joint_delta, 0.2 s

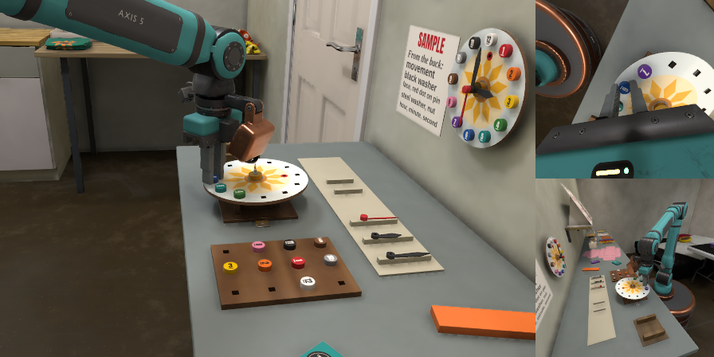R joints -33 -10 120 1 70 84, 453 257 61, -1 1 -100, 78 62 0, 19. Base. Camera 288 -531 414, 30 86 -41, 95 -31 5

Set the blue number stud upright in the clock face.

R500496500500502500492 B500500500
